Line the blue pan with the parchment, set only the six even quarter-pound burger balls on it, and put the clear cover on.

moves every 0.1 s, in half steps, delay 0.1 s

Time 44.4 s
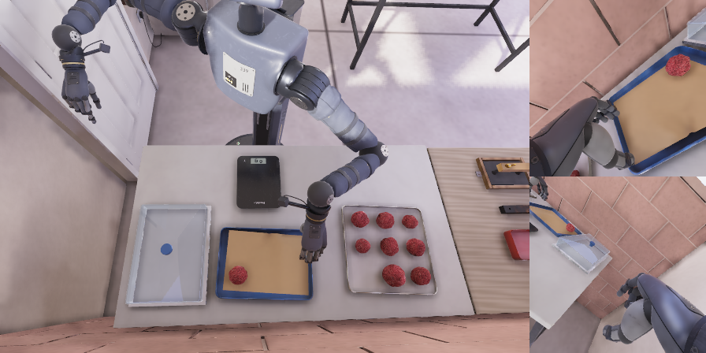C567 R370697388504597474513474404039t515510625i515584626m506544574r490540566l479539560e380662500 L547729289499600500503500600074t515497625i521409626m504409626r487408622l473408608e606707361

L604506546
L604506546500498498500
L600506544
L600506544
L600506544
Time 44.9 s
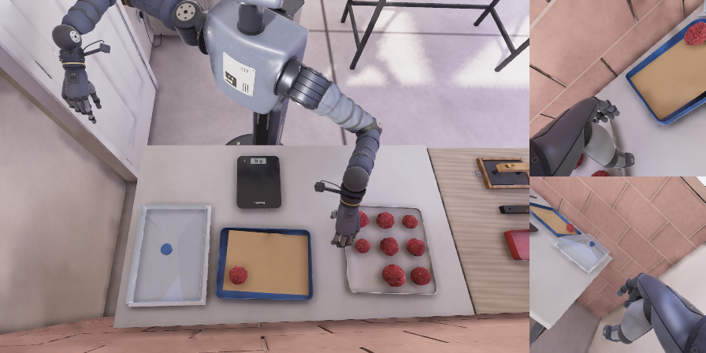C567 R370697388504597474513474404039t515510625i515584626m506544574r490540566l479539560e380662500 L575730301500600500502501600074t515497625i521409626m504409626r487408622l473408608e608713390

L596504544
L590504541e496488566
L574504534
L553504525
L529502512
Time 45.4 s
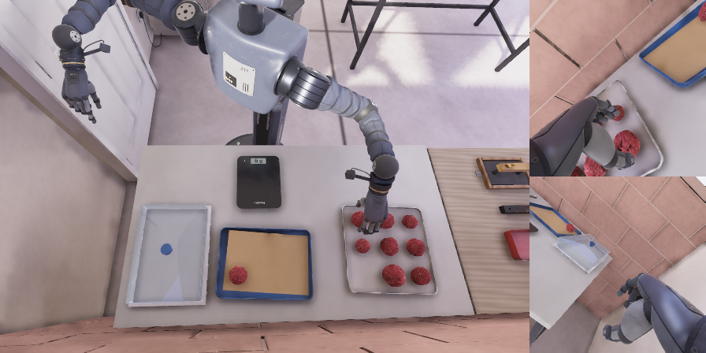C567 R370697388504597474513474404039t515510625i515584626m506544574r490540566l479539560e380662500 L598731312500600500502500600074t515497625i521409626m504409626r487408622l473408608e607712409

L512500505
L502500500
hold
hold
L500514500
L500534500
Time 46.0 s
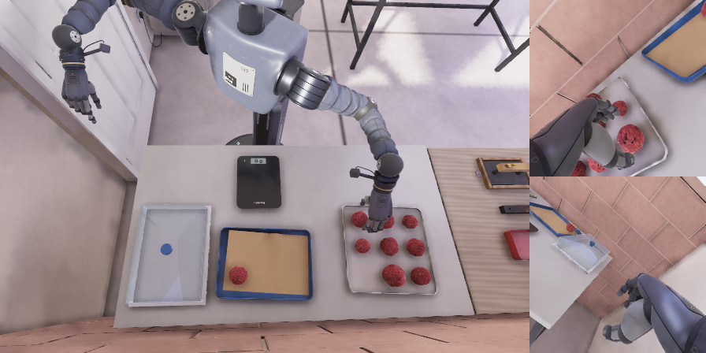C567 R370697388504597474513474404039t515510625i515584626m506544574r490540566l479539560e380662500 L601732313500600500502500600074t515497625i521409626m504409626r487408622l473408608e606712411

L500550500
L500558500
L500554500
L500544500
L500528500
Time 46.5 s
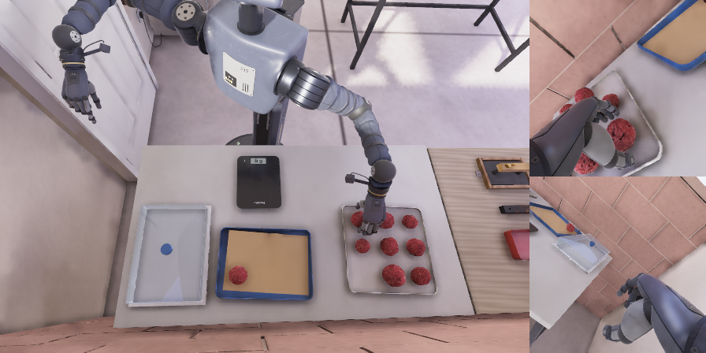C567 R370697388504597474513474404039t515510625i515584626m506544574r490540566l479539560e380662500 L601744313500600500502500600074t515497625i521409626m504409626r487408622l473408608e603716414

hold
L500502500
Li500499500m500501500r500501500l499501501
Lt500491500i500507500m500509500r500509500l499509501
Lt500489500i500510500m500512500r500512500l500512501
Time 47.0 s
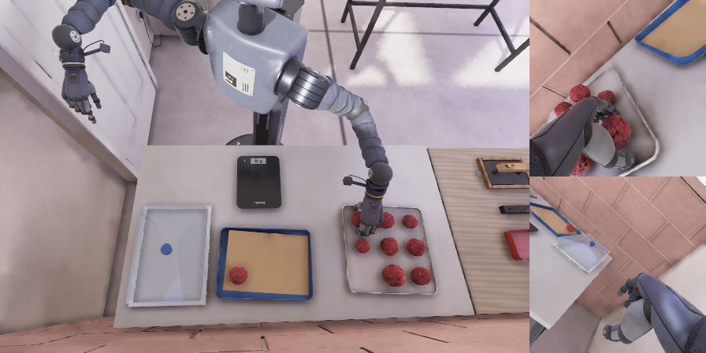C567 R370697388504597474513474404039t515510625i515584626m506544574r490540566l479539560e380662500 L601748313500600500502500600073t515497625i521409626m504409626r487409622l473409609e601717415

Lt500489500i500510500m500512500r500512500l500505500
Lt500497500i500509500m500506500r500505500l500504500
Lt500498500i500505500m500504500r500503500
Lt500497500
hold
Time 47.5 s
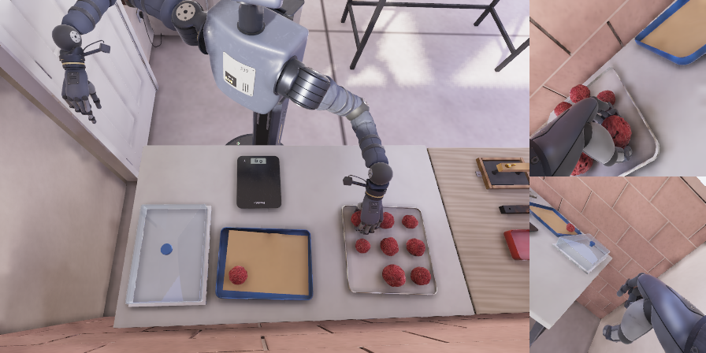C567 R370697388504597474513474404039t515510625i515584626m506544574r490540566l479539560e380662500 L601748313500600500502500600048t515486625i521423626m504422626r487422622l473421609e601717415

Li500504499m500502499r500508500l500508500
L500484500t500497499i500505499m500503499
L500462500
L498440500r500503500l500502500
L494424500m500502500
L474424493l500501500
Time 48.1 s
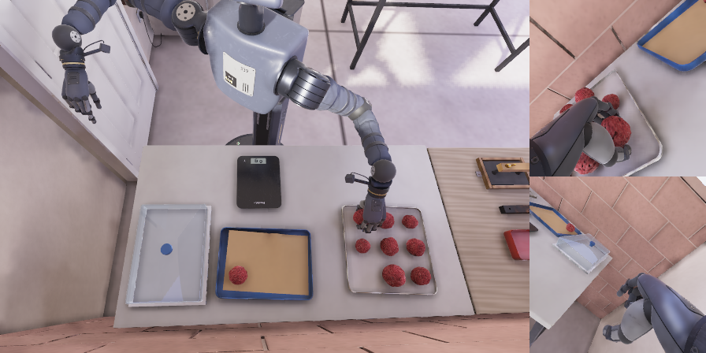C567 R370697388504597474513474404039t515510625i515584626m506544574r490540566l479539560e380662500 L600741313500600500502500600044t516484624i521427625m504424625r487430622l473428609e604715413

L445438487t499498500
L419460479l500501500
L403482476t499499500r500502500
L397496474l500501500
L395500474
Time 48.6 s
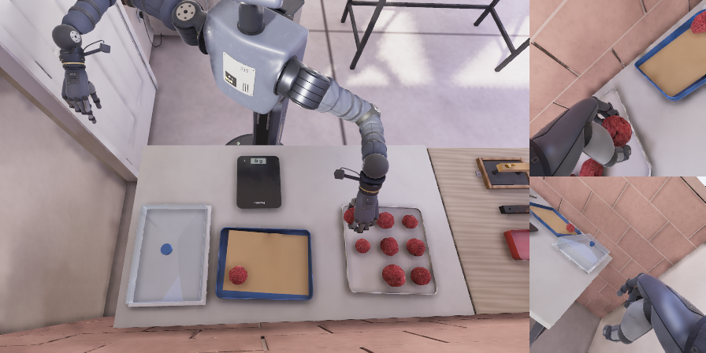C567 R370697388504597474513474404039t515510625i515584626m506544574r490540566l479539560e380662500 L584727309500600500502500600044t515485624i521427625m504425625r487431622l473430609e608712402

L395500474
L395498474
L395498474e502480400
L395500474e498470392
L393500476
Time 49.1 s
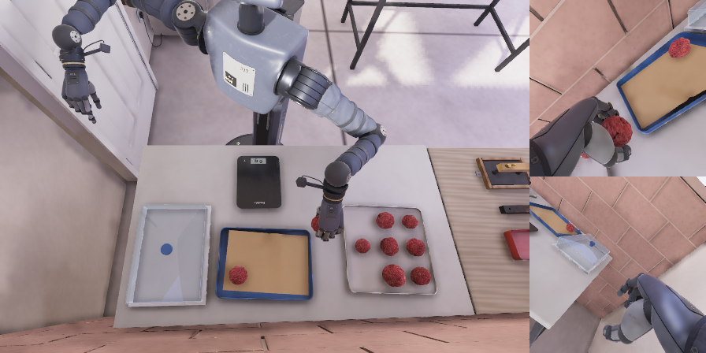C567 R370697388504597474513474404039t515510625i515584626m506544574r490540566l479539560e380662500 L556727302501600500502500600044t515485624i521427625m504425625r487432622l473430609e609710379

L395498476
L401498476
L411500479
L415500479e428528428
L407500479e401560438
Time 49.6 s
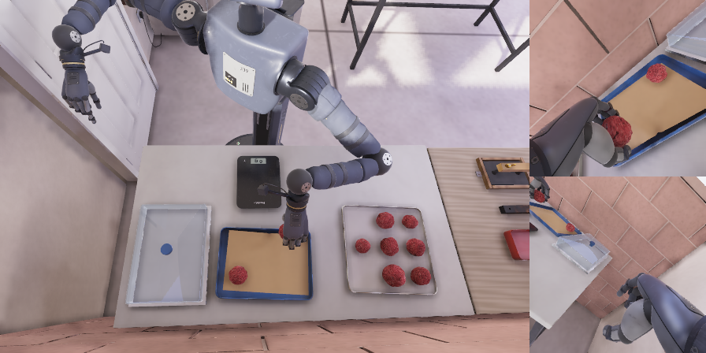C567 R370697388504597475513474404039t515510625i515584626m506544574r490540566l479539560e380662500 L529727295501600500501500600044t515485624i521427625m504425625r487432622l473430609e602700348

L395500476
L391498474
L395502476
L407514479
L425526484
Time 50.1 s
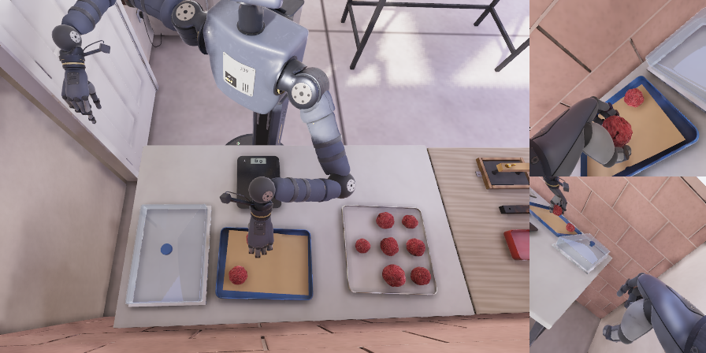C567 R370697388504597475513474404039t515510625i515584626m506544574r490540566l479539560e380662500 L502728289501600500502500600044t515485624i521427625m504425625r487432622l473430609e573713333

L455534489
L482534495
L498520500
hold
hold
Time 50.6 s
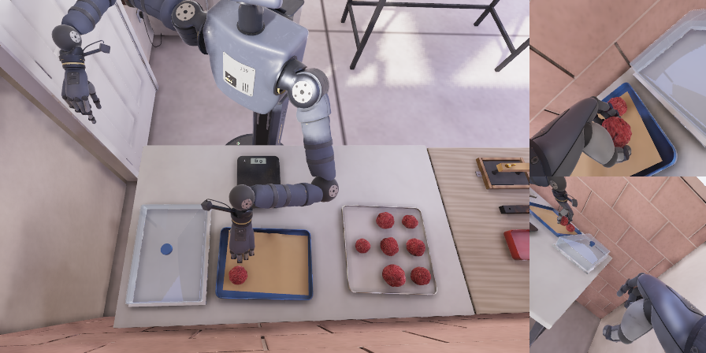C567 R370697388504597474513474404039t515510625i515584626m506544574r490540566l479539560e380662500 L491735286500600500502500600044t515485624i521427625m504425625r487432622l473430609e563717332

hold
L500518500
L500536500
L502542500
L500538500
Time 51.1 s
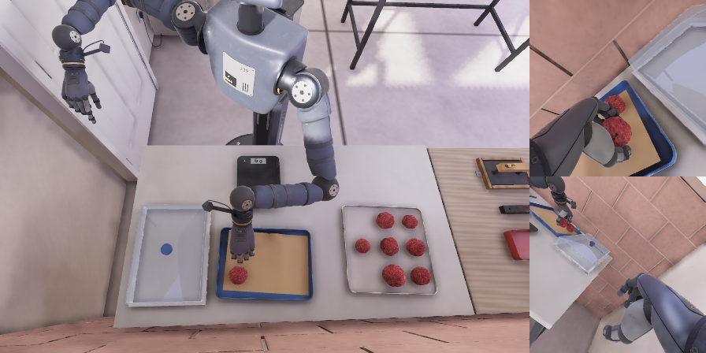C567 R370697388504597474513474404039t515510625i515584626m506544574r490540566l479539560e380662500 L491739286500600500502500600044t515485624i521427625m504425625r487432622l473430609e564718334

L500534502
L500530502t500499500
Lt500502500i500496501m500497500r500495500l500495501
Lt500507500i500489501m500490500r500488500l500487501
Lt500509500i500485500m500487500r500482500l500481499
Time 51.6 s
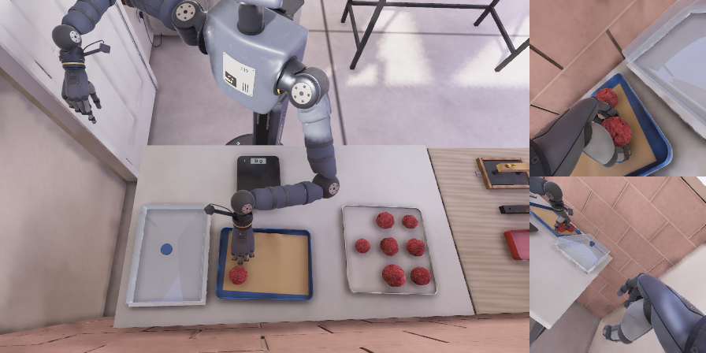C567 R370697388504597474513474404039t515510625i515584626m506544574r490540566l479539560e380662500 L491747287500600500502500600045t515486624i521426625m504425625r487431622l473429610e565721337

Lt500508500i500488499m500489499r500484499l500487499
Lm500494500
Li500498500l500497499
hold
hold
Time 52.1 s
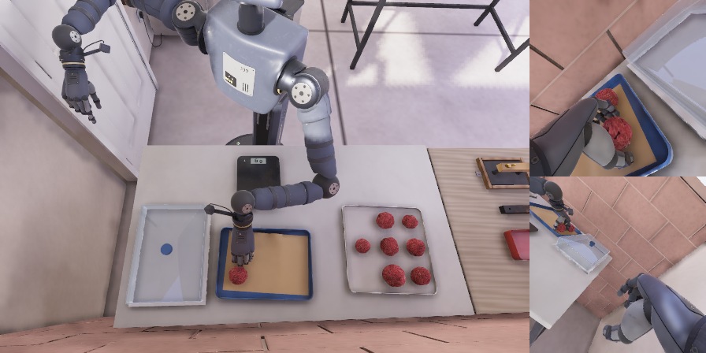C567 R370697388504597474513474404039t515510625i515584626m506544574r490540566l479539560e380662500 L491747287500600500502500600070t515495624i521411625m504410625r487411621l473411609e565721337

hold
L500478500t500502500i500498500m500498500r500498500l500498499
L502450500e497482482
L504426500e495474474
L514418501
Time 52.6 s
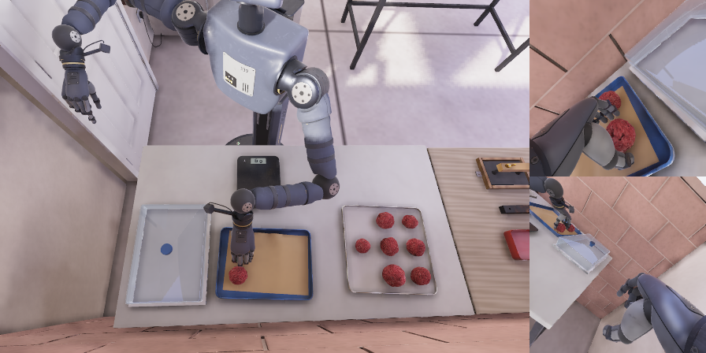C567 R370697388504597474513474404039t515510625i515584626m506544574r490540566l479539560e380662500 L491742286500600500502500600073t515497624i521409625m504409626r487409621l473409609e565719335

L546434503
L580458503
L602484502
L610498500
L610504502
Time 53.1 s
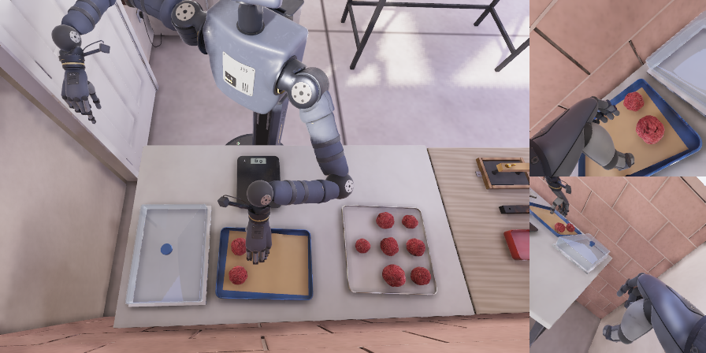C567 R370697388504597474513474404039t515510625i515584626m506544574r490540566l479539560e380662500 L506728287500600500502500600074t515497624i521409625m504408625r487409621l473410609e578712335

L608504504
L604502504e592454565
L602502502e566490578
L604504502e545516587
L610504502
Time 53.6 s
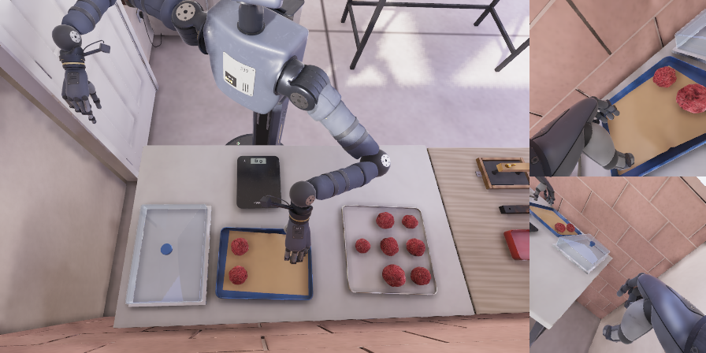C567 R370697388504597474513474404039t515510625i515584626m506544574r490540566l479539560e380662500 L535728287500600500502500600074t515497624i521409625m504408625r487409621l473410609e604701351

L612504500
L612504500
L610504502
L610504502
L610504502
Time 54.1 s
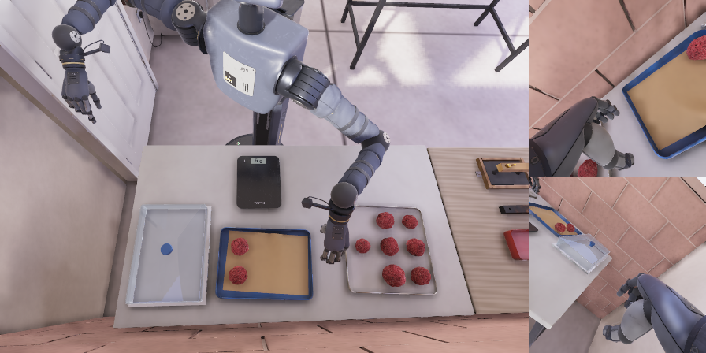C567 R370697388504597474513474404039t515510625i515584626m506544574r490540566l479539560e380662500 L565730288500600500502500600074t515497624i521409625m504408625r487409621l473410609e610708374

L610504502
L608502502
L608502502
L608504502
L608504502
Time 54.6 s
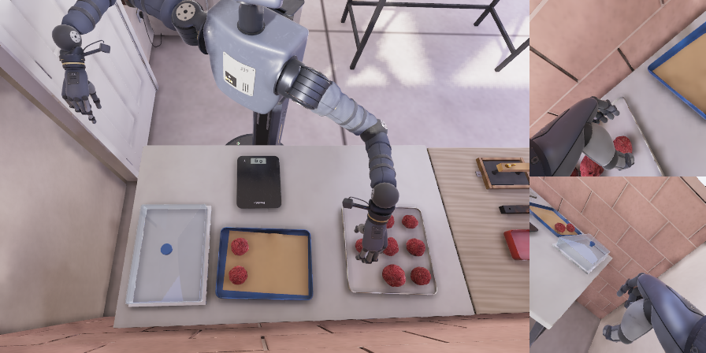C567 R370697388504597474513474404039t515510625i515584626m506544574r490540566l479539560e380662500 L595730288500600500502500600074t515497624i521409625m504408625r487409621l473410609e611709386

L604504502e510486509
L596504501
L574502502
L550502501
L526500499
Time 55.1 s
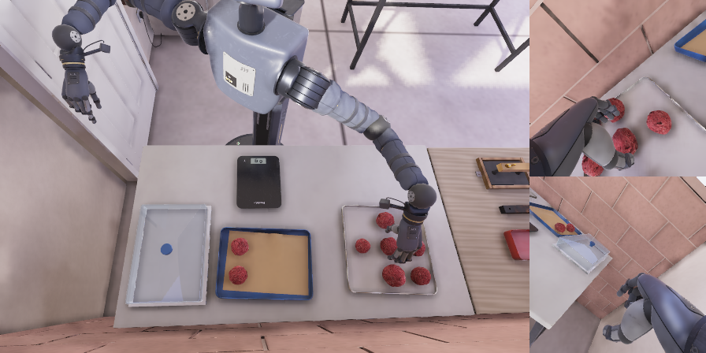C567 R370697388504597474513474404039t515510625i515584626m506544574r490540566l479539560e380662500 L621731289499600500502500600074t515497624i521409625m504408625r487409621l473410609e613707388

hold
hold
hold
L500522500
L500544500
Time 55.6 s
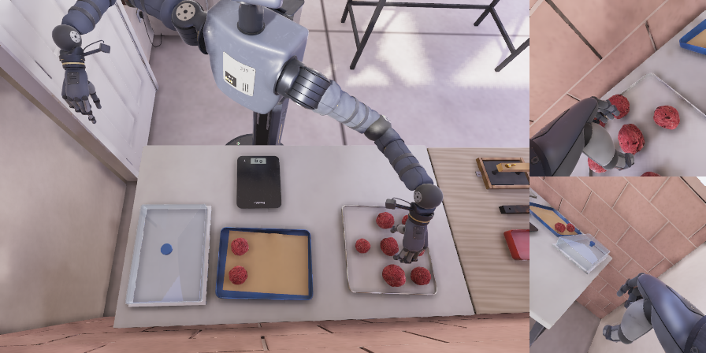C567 R370697388504597474513474404039t515510625i515584626m506544574r490540566l479539560e380662500 L624731289500600500502500600074t515497624i521409625m504408625r487409621l473410609e613706387

L500556500
L500558500
L500552500
L500540500
L500520500
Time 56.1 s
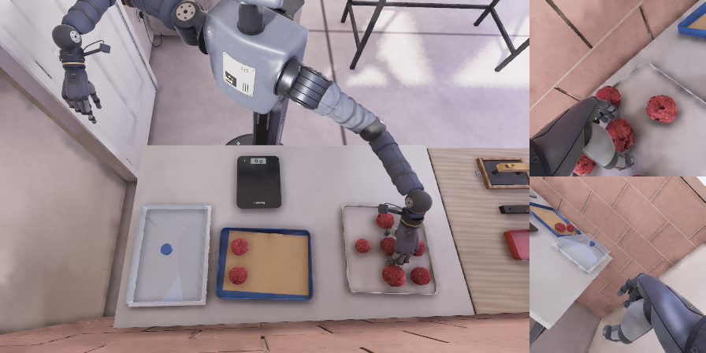C567 R370697388504597474513474404039t515510625i515584626m506544574r490540566l479539560e380662500 L624745288500600500502500600074t515497624i521409625m504408625r487409621l473410609e610711389

L500506500
L500500500
Lt500491500i500508500m500508500r500509500l499507500
Lt500487500i500512500m500512500r500513500l499511500
Lt500487500i500512500m500512500r500512500
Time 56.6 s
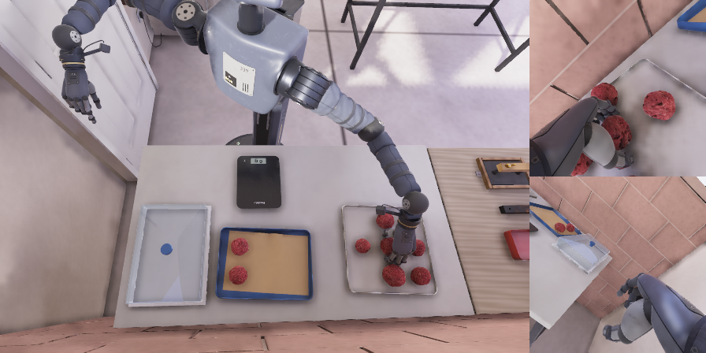C567 R370697388504597474513474404039t515510625i515584626m506544574r490540566l479539560e380662500 L624748289500600500502500600065t515493624i521414625m504413626r487414621l473415610e609712389

Lt500498500i500501500m500501500r500504500l500502500
Lt500497500i500501500m500500499r500504500l500502500
Lt500497500i500501500m500501500
L500486500m500502500
L500464500m500502500r500502500l500501500
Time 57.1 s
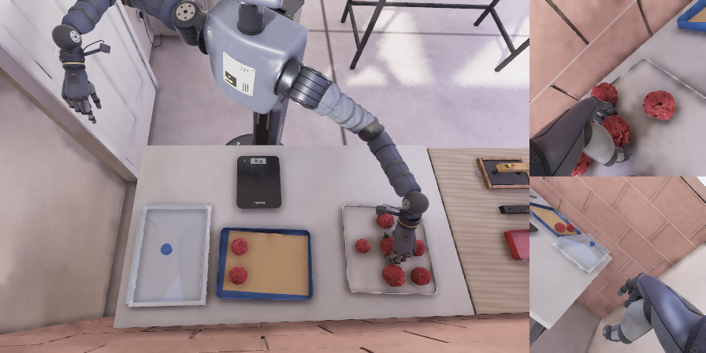C567 R370697388504597474513474404039t515510625i515584626m506544574r490540566l479539560e380662500 L624748289500600500502500600050t515485624i521421625m504419625r487424621l473422609e609712389

L498440500t500497500i500502500m500502500r500502500l500502500
L492422500
L474422495m500503500
L447436487t500497500i500502500r500502500l500501500
L421460481l500501500e507486482
